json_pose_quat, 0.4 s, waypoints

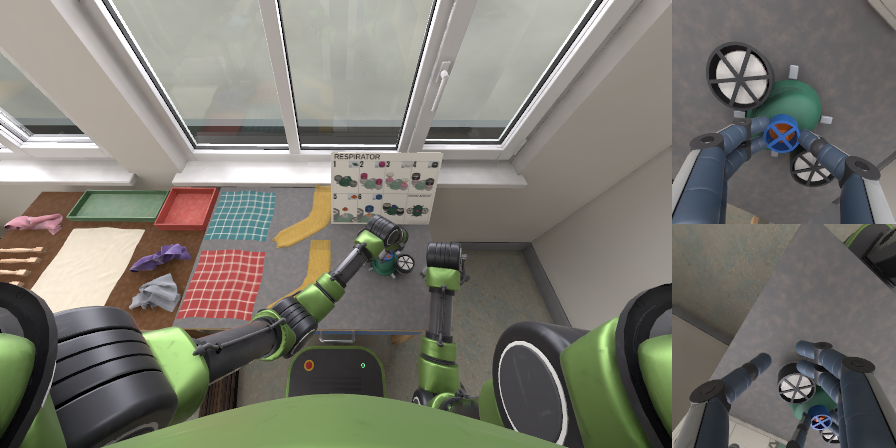R 403 -324 865, 0 0 -100, -64 77 0, 27, tips 0 -23 145, 12 21 146, -12 21 147. L 485 -192 831, 0 0 -100, 49 -87 0, 29, tips 0 23 145, 12 -24 146, -12 -24 146. Base. Head 0 57. Camera 103 -2 1633, 54 0 -84, 0 -100 0
{"right": {"position": [0.403, -0.324, 0.865], "rotation": [0.001, -0.341, 0.940, -0.001], "gripper": 0.027, "thumb": [0.000, -0.023, 0.145], "index": [0.012, 0.021, 0.146], "middle": [-0.012, 0.021, 0.147]}, "left": {"position": [0.485, -0.192, 0.831], "rotation": [0.002, -0.967, -0.253, 0.001], "gripper": 0.029, "thumb": [0.000, 0.023, 0.145], "index": [0.012, -0.024, 0.146], "middle": [-0.012, -0.024, 0.146]}, "base": [0.000, 0.000, 0.000], "head": [0.002, 0.999]}

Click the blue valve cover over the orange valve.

{"right": {"position": [0.402, -0.324, 0.864], "gripper": 0.026, "index": [0.012, 0.021, 0.147]}, "left": {"position": [0.485, -0.192, 0.832], "rotation": [0.001, -0.967, -0.253, 0.001], "gripper": 0.014, "thumb": [0.000, 0.007, 0.140], "index": [0.012, -0.011, 0.143], "middle": [-0.012, -0.012, 0.143]}}
